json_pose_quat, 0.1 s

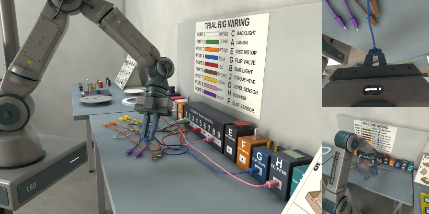R 455 130 944, -1 -49 -87, 100 -3 0, 15. Base. Camera 768 -618 1237, -33 91 -24, 94 34 0
{"arm": {"position": [0.455, 0.130, 0.944], "rotation": [0.179, 0.694, 0.673, -0.182], "gripper": 0.015}, "base": [0.000, 0.000, 0.000]}

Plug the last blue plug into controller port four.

{"arm": {"position": [0.458, 0.162, 0.941], "rotation": [0.203, 0.591, 0.766, -0.155], "gripper": 0.000}}
